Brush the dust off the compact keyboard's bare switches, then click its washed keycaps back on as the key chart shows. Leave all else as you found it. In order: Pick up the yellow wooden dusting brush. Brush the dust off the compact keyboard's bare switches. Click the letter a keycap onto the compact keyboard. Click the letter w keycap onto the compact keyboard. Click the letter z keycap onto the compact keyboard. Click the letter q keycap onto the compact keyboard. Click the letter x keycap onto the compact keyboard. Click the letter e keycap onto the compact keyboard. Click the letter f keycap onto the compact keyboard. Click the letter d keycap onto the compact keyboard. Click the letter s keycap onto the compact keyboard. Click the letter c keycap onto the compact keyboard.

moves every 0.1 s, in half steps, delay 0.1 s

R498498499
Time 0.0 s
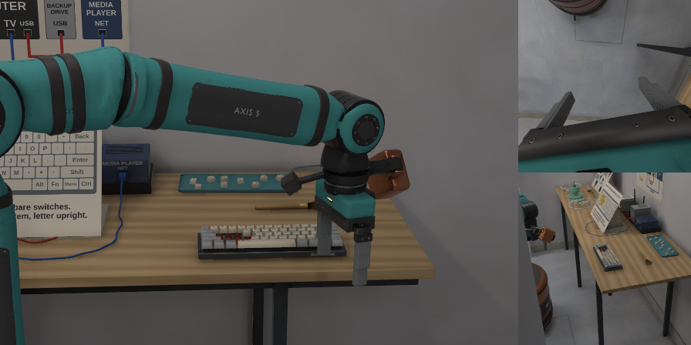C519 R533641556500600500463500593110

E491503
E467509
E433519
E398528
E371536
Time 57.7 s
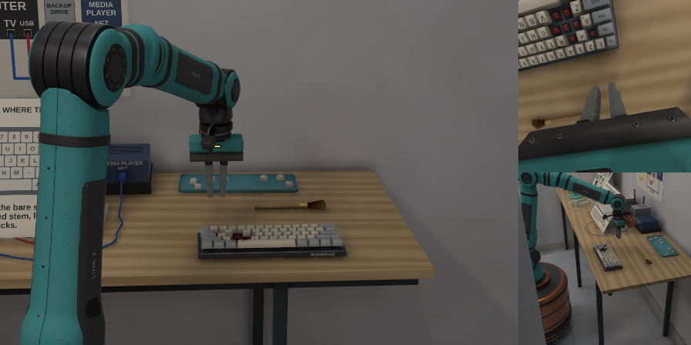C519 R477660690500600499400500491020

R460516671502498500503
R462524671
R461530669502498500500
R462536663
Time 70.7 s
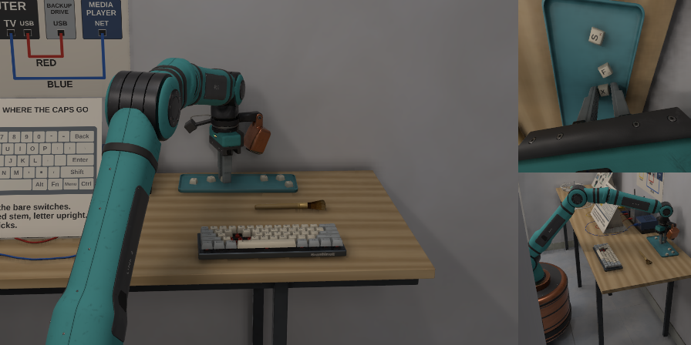C519 R480678759500600500465500594019

hold
R499496497500500500497
hold
R501498498500500500496
R501498498500500500509
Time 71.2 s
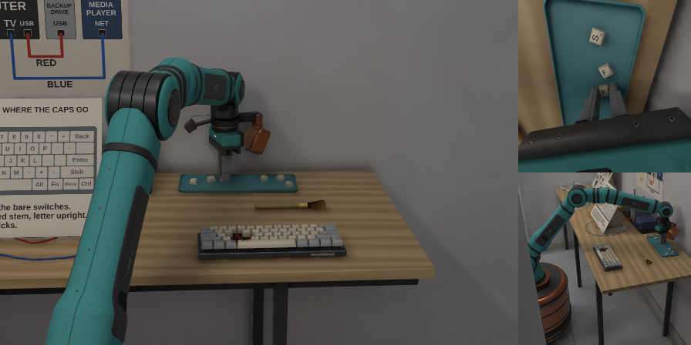C519 R480678758500600500465500594017

hold
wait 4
R501496498500500500504
hold
hold
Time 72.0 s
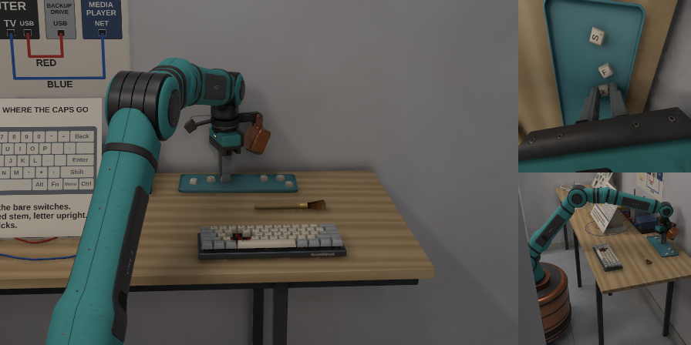C519 R480678758500600499465501594017

hold
R499488497
R499468497
R499450497
R499438497
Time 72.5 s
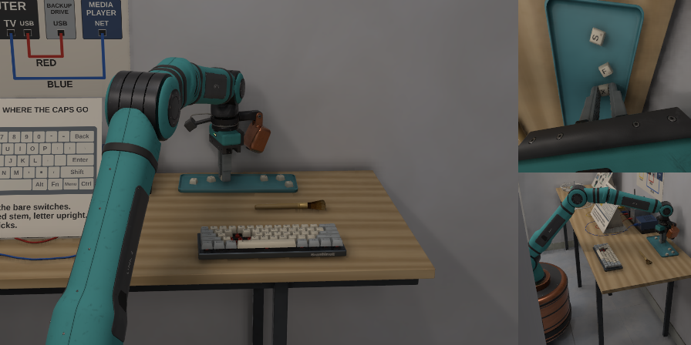C519 R480675758500600499465501594017

R502442477500510500500
R505452440500526500500
R510458395500546500500
R514458359502562501500
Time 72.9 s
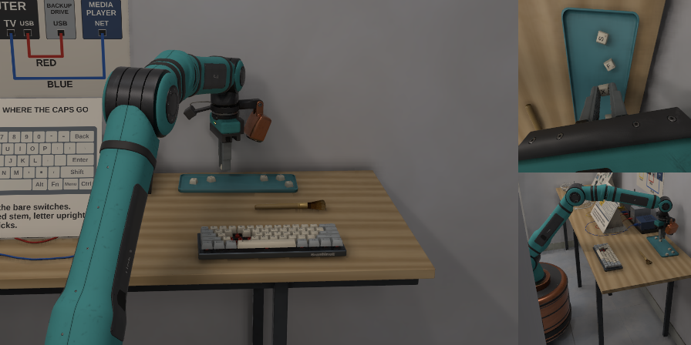C519 R481668752500600499475501597017

R515460337501574498500
R515464328500580500500
R514470325498586500500
R515474321498592500500
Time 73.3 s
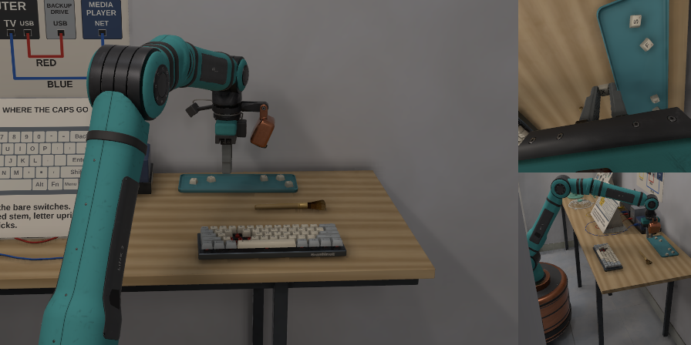C519 R483662728500600501515499599017

R515480322498596500500
R517484321498600501500
R518490321500600500500
R516496319497598499500
